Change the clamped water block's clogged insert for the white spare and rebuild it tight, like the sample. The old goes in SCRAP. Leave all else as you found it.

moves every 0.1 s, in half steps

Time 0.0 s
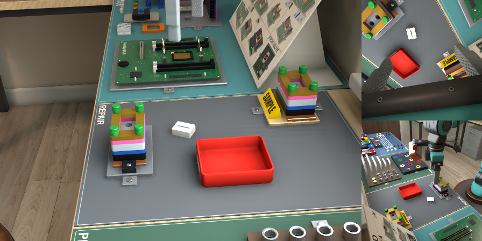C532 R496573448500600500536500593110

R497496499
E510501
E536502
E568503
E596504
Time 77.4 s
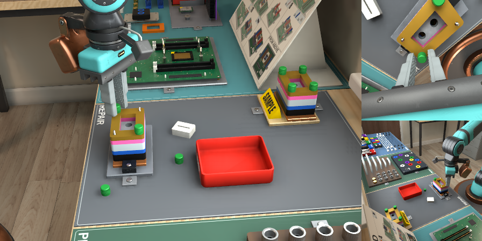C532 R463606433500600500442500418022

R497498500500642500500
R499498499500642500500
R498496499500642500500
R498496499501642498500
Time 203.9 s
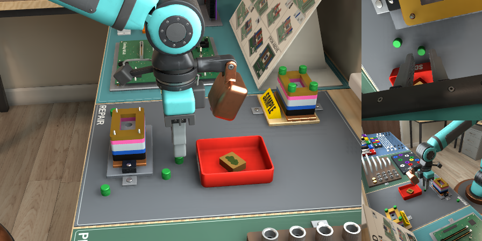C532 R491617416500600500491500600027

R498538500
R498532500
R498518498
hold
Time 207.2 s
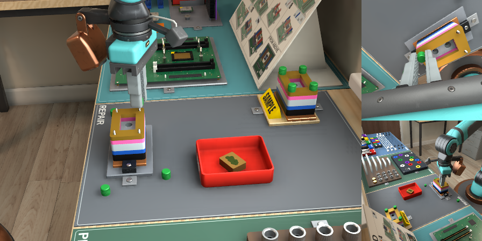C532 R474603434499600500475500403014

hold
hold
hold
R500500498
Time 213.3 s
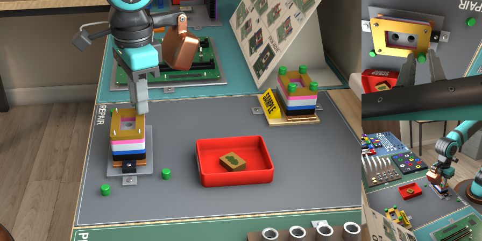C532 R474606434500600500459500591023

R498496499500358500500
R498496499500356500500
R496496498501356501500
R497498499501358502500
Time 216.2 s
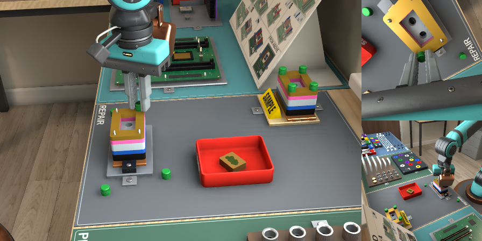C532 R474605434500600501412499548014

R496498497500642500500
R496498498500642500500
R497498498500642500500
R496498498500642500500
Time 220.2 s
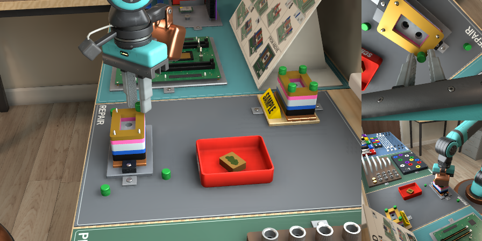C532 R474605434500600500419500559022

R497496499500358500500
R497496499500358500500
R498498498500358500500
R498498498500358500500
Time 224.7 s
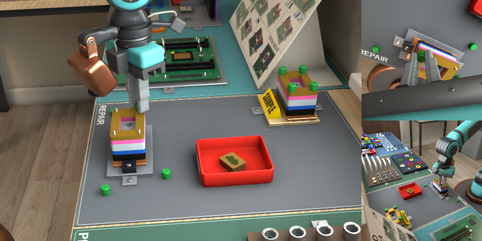C532 R474605434500600499565499424014

hold
R498500499500454500510
R498500499500408500509
R499500499500372500500
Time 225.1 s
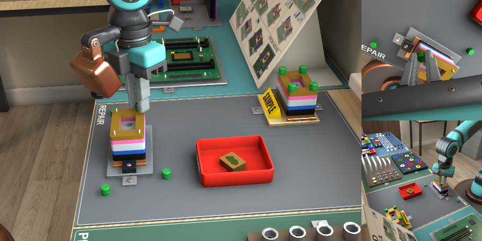C532 R474605434500600499573499432014

R497500500500360500500
R497500499500356500500
R498496499500356500500
R498496500500356500500
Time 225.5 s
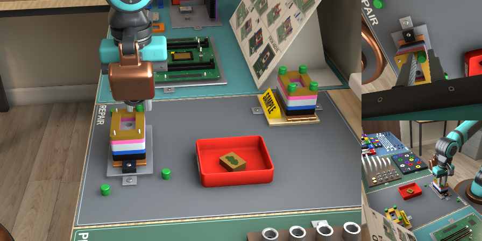C532 R474606434500600500599500514023

R498496500500358500500
R498498499500358500500
R498498499501358498500
R499498499501358499500
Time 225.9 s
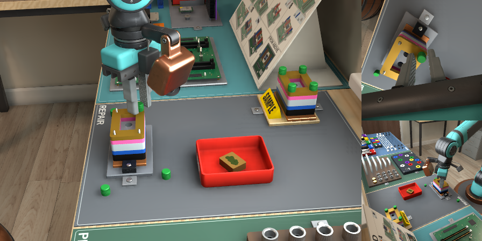C532 R474606434500600500565500576023

R497496499502358499500
R497496499500356500500
R498496498500356500500
R498498500500358500500
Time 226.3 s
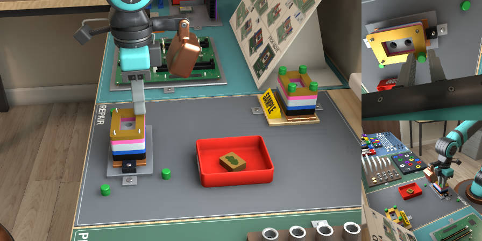C532 R474606434500600500478500598023

R498498500500358500500
R496498498500358500500
R497498498500358500500
R497498500501358501500
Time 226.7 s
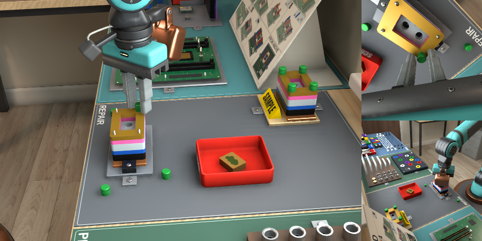C532 R474606434500600500414500551023

R497496499501358502500
R497496499500356500500
R498496498502356500500
R498498498500358500500
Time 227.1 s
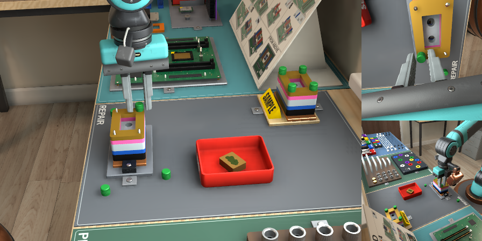C532 R473606434500600500402500481023

R498498499500358500500
R498498499500358500500
R498498499500364500500
R499498498500402500500
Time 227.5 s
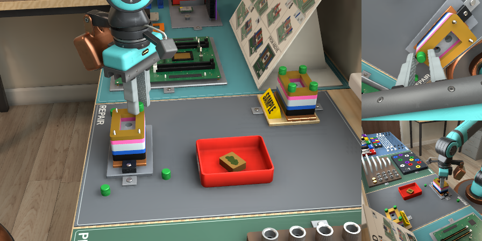C532 R474606434500600500446500416023

hold
hold
hold
hold
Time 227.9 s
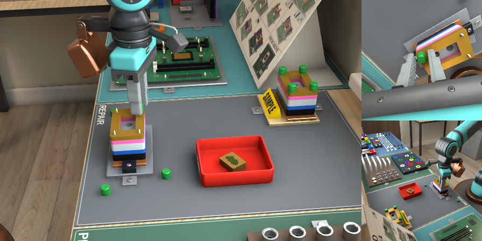C532 R474606434500600500477500403023

R498496500500500500500
R498496500500524500478
R498496499500568500500
R498498499500608500500
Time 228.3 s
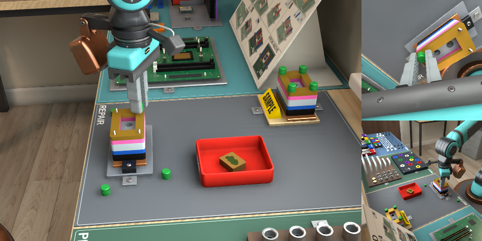C532 R474606434500600500464500407014

R497498499500632500500
R497498499500640500500
R497498500500642500500
R498498499500642500500
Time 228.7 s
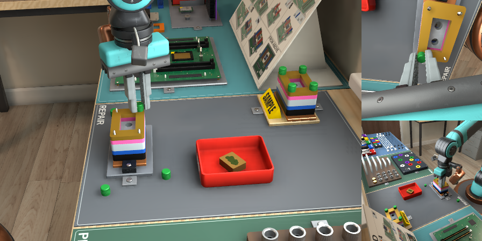C532 R474606434499600500405500468014

R498498499500642500500
R498498500500644500500
R498498498500644500500
R498498498500642500500
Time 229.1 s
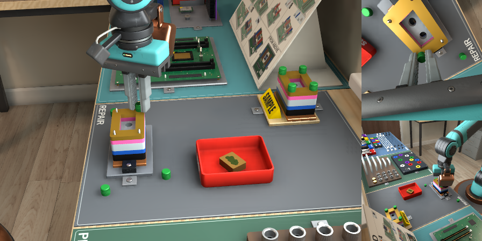C532 R474606434499600500408499538014

R497498499500642500500
R497498499500642500500
R499498499500642500500
R498498499500642500500
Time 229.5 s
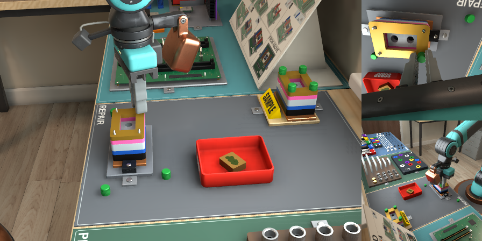C532 R474606434500600501475499597014

R498498499500642500500
R498496500500644500500
R498496498500644500500
R498496499500644500500
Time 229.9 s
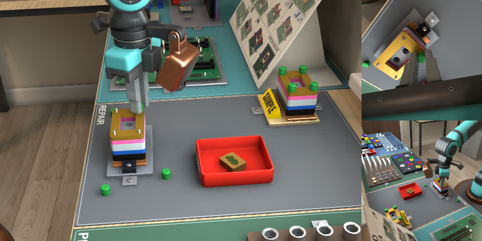C532 R474606434500600501554499584014

R497496499500642500500
R497496500500642500500
R498496499500642500500
R498496499500642500500
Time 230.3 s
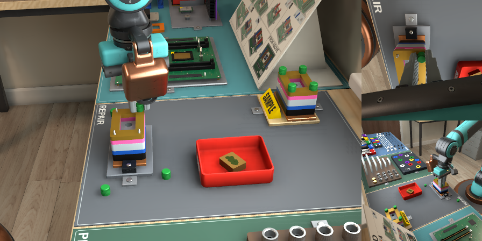C532 R474606434501600500596499528014

R498496499500642500500
R498496498500642500500
R498496498500644500500
R497496499500618500500
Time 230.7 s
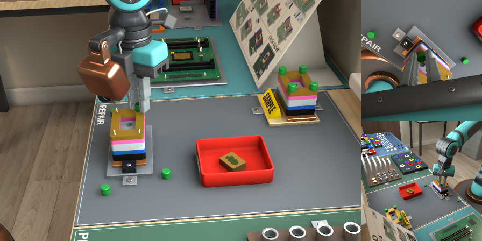C532 R474606434501600499580499441014

R497496499500574500500
R497496500500534500500
hold
hold
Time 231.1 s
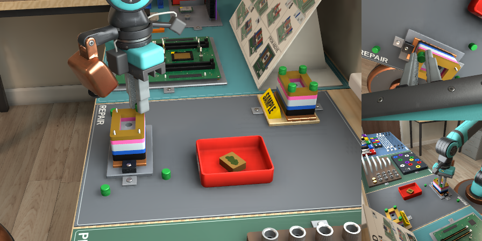C532 R474606434500600499565499424014

hold
R498496499500454500510
R498496499500408500508
R499496499500374500500
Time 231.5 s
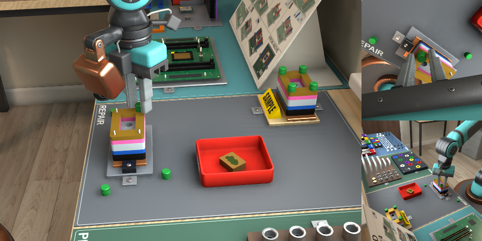C532 R474606434500600500584499446022

R497498500500362500500
R497498499500358500500
R498498499500358500500
R498498498500358500500
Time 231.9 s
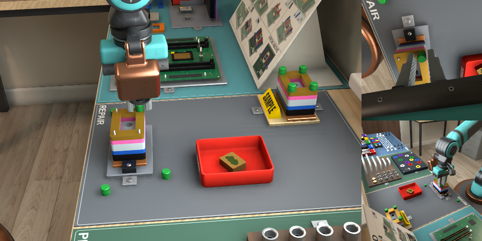C532 R474606434500600500597500524022

R498498500500358500500
R498498499500356500500
R497498501500356500500
R497496500501358499500
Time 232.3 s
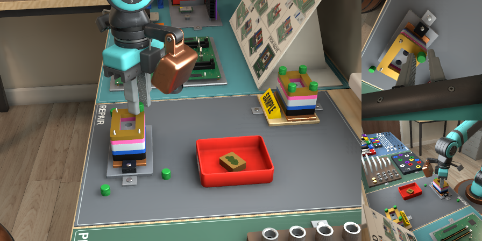C532 R474606434500600500548500588022

R497496499502358499500
R497496497502358499500
R498498498500358500500
R498498498500358500500
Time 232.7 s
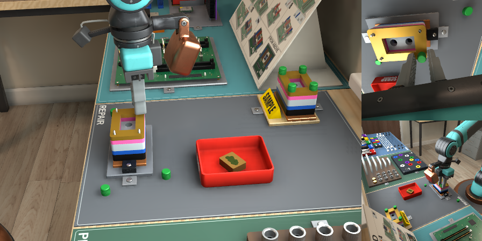C532 R474606434500600500469500595022

R498498500500358500500
R498498499500356500500
R498498499500356500500
R499498499500358500500
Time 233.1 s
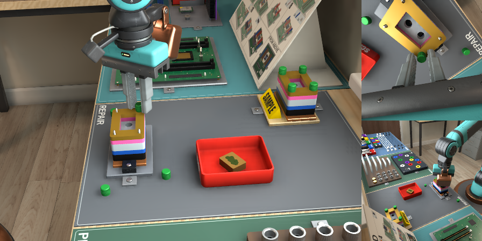C532 R474606434500600500409500541022

R497496499502358499500
R497496499503358501500
R498496498500358500500
R498498498500358500500
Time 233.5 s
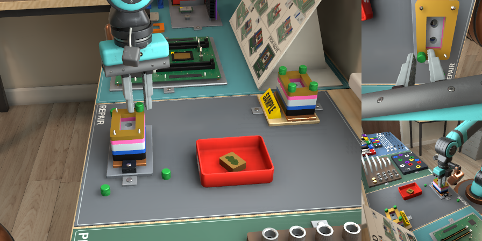C532 R474606434500600500407500462022

R498498499500358500500
R498498499500358500500
R497498500500364500500
R497498500500402500500
